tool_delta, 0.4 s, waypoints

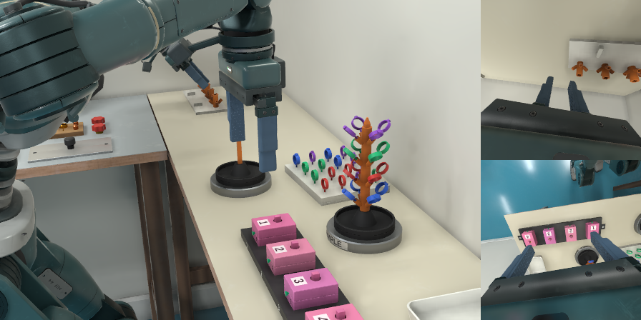R 1 288 769, 0 100 0, -32 0 95, 110. L -120 424 1638, 62 78 -1, 0 1 100, 30. Base. Camera 515, -2 37 93, 100 5 0

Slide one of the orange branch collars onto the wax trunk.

R500500500 L509536509489496488500 B500500500
